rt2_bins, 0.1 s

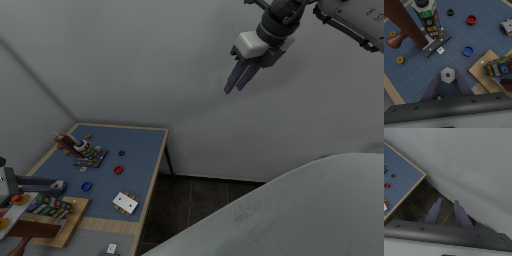R 429 -320 1135, 37 0 -93, 0 -100 0, 39. L 523 386 828, 16 -34 -93, -90 -43 0, 43. Base. Head -25 48. Camera 142 -33 1359, 61 -28 -74, -42 -91 0

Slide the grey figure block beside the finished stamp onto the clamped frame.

0 128 128 128 128 128 128 178 132 127 147 128 128 149 189 128 128 128 128 128
